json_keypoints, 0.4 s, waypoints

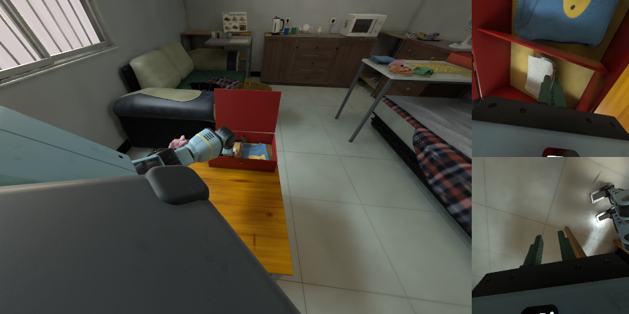R 446 -271 688, 0 1 -100, -96 27 0, 30. L 595 593 605, 33 29 -90, -64 -63 -44, 3. Base. Head 50 45. Camera 191 62 1234, 45 54 -71, 77 -64 0
{"right": {"points": [445.8, -272.3, 808.2, 469.8, -277.4, 688.1, 421.6, -263.8, 688.3]}, "left": {"points": [555.2, 558.1, 712.6, 587.3, 585.2, 599.6, 602.1, 600.0, 609.7]}, "base": [0.0, 0.0, 0.000], "head": [0.873, 0.786]}

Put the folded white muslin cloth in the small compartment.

{"right": {"points": [446.1, -272.1, 807.8, 470.1, -277.2, 687.7, 422.0, -263.7, 688.0]}, "left": {"points": [553.9, 555.9, 710.7, 580.9, 580.0, 595.7, 594.8, 594.0, 603.9]}, "head": [0.871, 0.786]}
